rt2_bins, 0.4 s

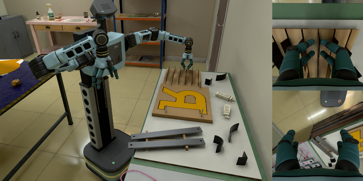R 337 -269 325, 0 0 -100, 0 100 0, 112, tips 19 -66 131, 19 66 131, -19 66 131, -19 -66 131. L 355 649 75, 0 0 -100, 91 41 -1, 15, tips 19 15 131, 19 -16 131, -19 -16 131, -19 15 131. Base. Camera 1042 -878 794, -55 67 -50, 78 62 -3

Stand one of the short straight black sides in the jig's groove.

0 128 128 128 128 128 128 0 128 128 128 128 128 128 128 128 128 128 128 128 128 128 127 128 128 128 250 128 123 128 128 132 128 128 132 128 128 123 128 128 128 128
